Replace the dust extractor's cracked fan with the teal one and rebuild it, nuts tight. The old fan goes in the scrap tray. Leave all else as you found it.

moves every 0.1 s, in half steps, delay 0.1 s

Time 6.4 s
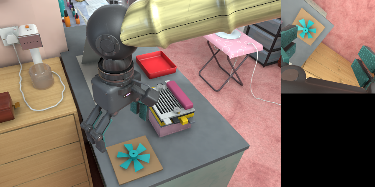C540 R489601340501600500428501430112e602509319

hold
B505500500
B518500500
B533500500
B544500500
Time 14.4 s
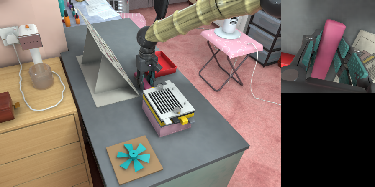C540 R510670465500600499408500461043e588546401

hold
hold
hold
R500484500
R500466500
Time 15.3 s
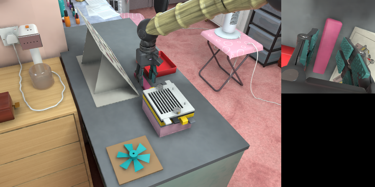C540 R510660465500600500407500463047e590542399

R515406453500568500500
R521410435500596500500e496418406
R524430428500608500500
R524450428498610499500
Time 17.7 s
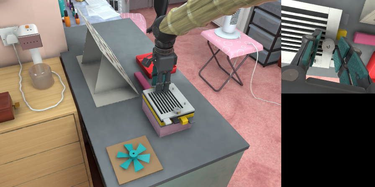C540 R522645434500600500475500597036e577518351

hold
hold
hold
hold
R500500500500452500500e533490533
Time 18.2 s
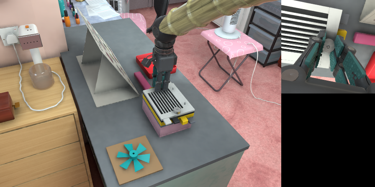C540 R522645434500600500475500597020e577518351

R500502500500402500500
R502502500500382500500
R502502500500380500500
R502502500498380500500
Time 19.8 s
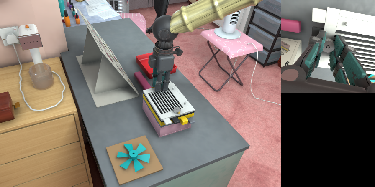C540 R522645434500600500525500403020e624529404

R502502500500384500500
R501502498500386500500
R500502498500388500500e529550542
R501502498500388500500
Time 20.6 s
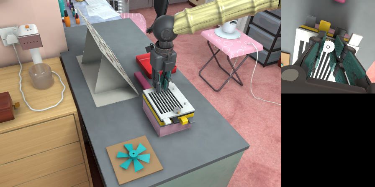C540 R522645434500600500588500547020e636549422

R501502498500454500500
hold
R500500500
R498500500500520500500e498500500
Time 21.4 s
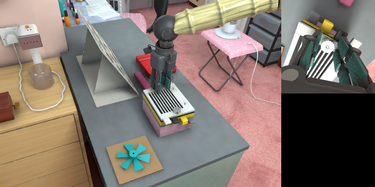C540 R522645434500600500589500546035e636549422

R500498500500608500500
R500500500500612500500e477458466
R498498499500612500500
R498498499500612500500
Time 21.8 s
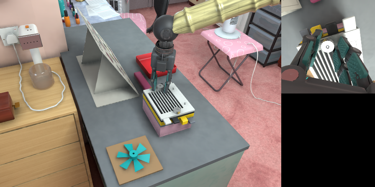C540 R522645434500600500597500476035e632540415

R500498498500614500500e467456457
R500498498500616498500
R500500500500618498500
R500498500500618500500e456456445
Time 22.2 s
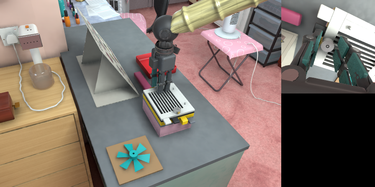C540 R522645434500600500535500406035e625530405

R500498498500618500500
R500498500500618500500
R500500500500618500500
R500500498500616500500e443472436
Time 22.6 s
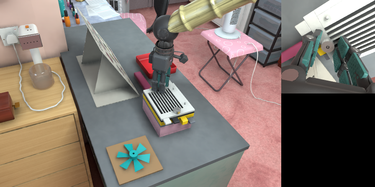C540 R522645434500600500449500414035e614521392

R500500498500618498500
R500498500500618498500
R498498499500618500500e438488433
R500500498500618500500
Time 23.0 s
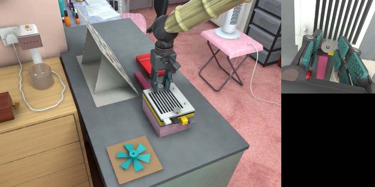C540 R522645434500600500401500485035e601516377

R502500500500618500500
R500500500500618500500
R498500500500618500500
R500500500500614500500e434514438
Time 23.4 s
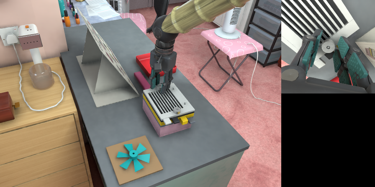C540 R522645434500600500427500568035e587515362

R500500500500576498500
R500500500500530498465
R500500500500506500500
hold
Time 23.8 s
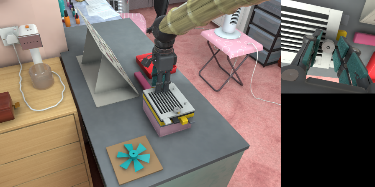C540 R522645434500600500475500597029e577518352

hold
hold
hold
R500500498500450500500
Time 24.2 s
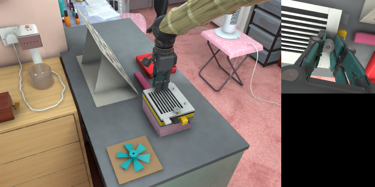C540 R522645434500600500476500597020e577518352

R500502498500400500500
R501502498500382500500e573486571
R500502498500380500500
R500502498498378500500
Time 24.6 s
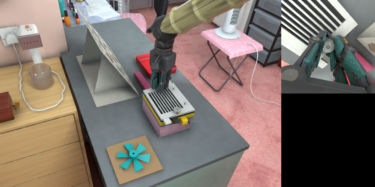C540 R522645434501600501420500560020e586515361

R500502498498378500500
R500500498498380500500
R500500498498380500500
R500500498498378500500e574526583
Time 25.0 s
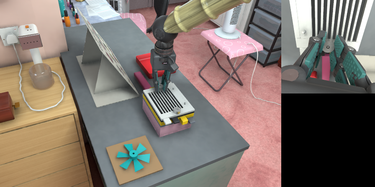C540 R522645434501600501403501474020e600515376

R500500498498380500500
R500500498498380500500
R500500498498380500500
R500500498498380500500
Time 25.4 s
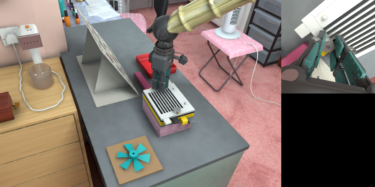C540 R522645434500600501460501409020e614521392

R500500498498380500500e554550569
R500500498498380500500
R500502498498382500500
R500502498498384500500e540552554
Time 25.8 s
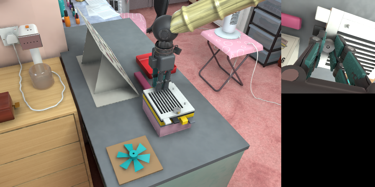C540 R522645434500600501546500411020e625530405

R500502498498384500500
R501502498498386500500
R501502498500386500500e529550542
R501502498500388500500
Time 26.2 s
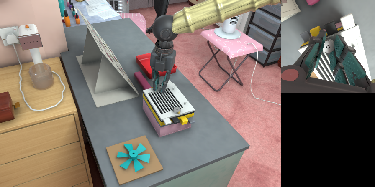C540 R522645434500600500597500477020e631540415

R501502498498390500500
R500502498498390500500e518546531
R501502498500392500500
R501502498500412500515
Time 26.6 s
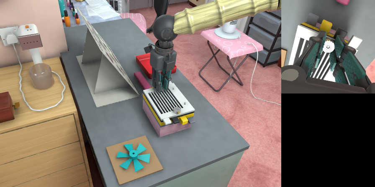C540 R522645434500600500583500555020e636549422

R501502498500454500500e507522513
hold
hold
R498498500500520500500
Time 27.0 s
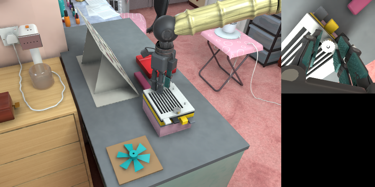C540 R522645434500600500563500578035e638554425

R500496498500562500500
R500496498500594500500
R500498498498606500500e484464477
R500498498498608500500
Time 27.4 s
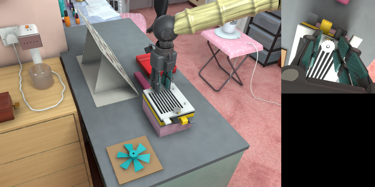C540 R522645434500600500593500538035e636549422

R500500500500610500500e479462472
R498498499500612498500
R498498499500614498500
R500500500500612500500e472456460
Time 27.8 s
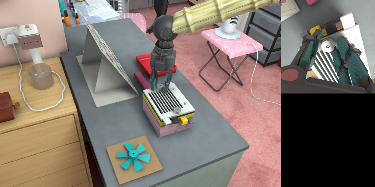C540 R522645434500600499590500457035e632541416

R500498500500614500500
R500498500500618500500e464456453
R500498498500618498500
R500500498500618498500
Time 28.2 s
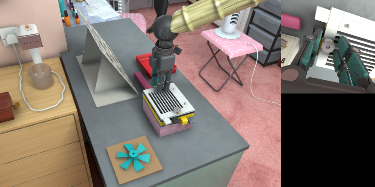C540 R522645434500600500525500403035e625531406

R500500498500618500500e451458440
R498498499500618500500
R500498500500618500500e446466437
R500498500500616498500
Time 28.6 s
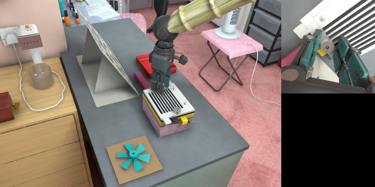C540 R522645434500600499440500420035e615522393

R500500498500618498500
R500500498500618500500e438480431
R500500498500618500500
R500500500500618500500
